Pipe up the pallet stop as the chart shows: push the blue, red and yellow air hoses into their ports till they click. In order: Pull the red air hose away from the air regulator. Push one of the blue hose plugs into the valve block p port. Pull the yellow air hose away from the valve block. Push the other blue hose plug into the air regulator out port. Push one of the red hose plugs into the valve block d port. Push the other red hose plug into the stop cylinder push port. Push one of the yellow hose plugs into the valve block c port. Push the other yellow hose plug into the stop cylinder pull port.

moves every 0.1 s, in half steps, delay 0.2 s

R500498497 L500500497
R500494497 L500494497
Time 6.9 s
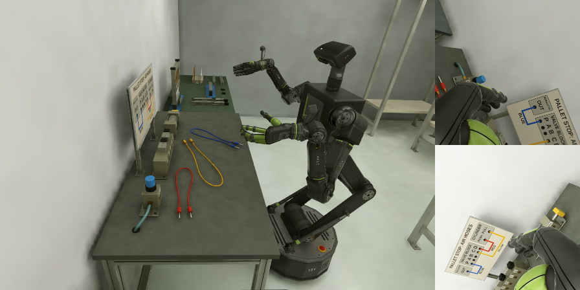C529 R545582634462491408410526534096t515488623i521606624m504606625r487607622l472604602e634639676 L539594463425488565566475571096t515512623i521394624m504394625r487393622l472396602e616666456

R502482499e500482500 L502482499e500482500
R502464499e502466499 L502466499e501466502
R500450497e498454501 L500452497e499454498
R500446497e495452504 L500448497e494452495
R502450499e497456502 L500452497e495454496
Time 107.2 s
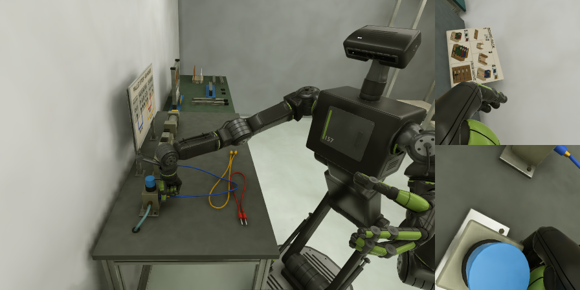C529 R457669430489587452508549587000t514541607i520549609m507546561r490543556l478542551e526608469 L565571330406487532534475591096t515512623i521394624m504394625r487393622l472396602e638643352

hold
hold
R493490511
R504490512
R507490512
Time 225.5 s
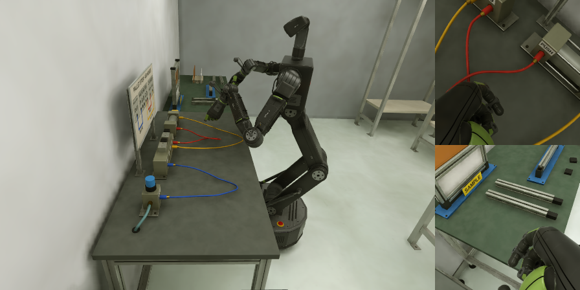C529 R527631691448578465476526594013t517527606i518567608m507543574r490540566l478539559e611606736 L495645595473564572546443568033t515486608i516421609m507456574r490460566l479461559e552643524

done
